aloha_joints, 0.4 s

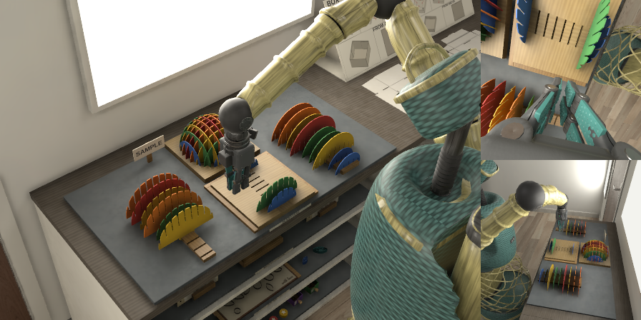R joints 131 5 68 111 127 64 -4, 508 203 902, -1 -1 -100, -100 -5 1, 10. Torso joints 451. Base. Camera -450 907 2063, 60 -44 -67, -60 -80 0
[2.290, 0.085, 1.183, 1.938, 2.212, 1.111, -0.072, 0.09, 0.451, 0.000, 0.000, 0.000]

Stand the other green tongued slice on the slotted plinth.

[2.224, -0.056, 1.196, 1.698, 2.229, 1.167, -0.135, 0.09, 0.451, 0.000, 0.000, 0.000]
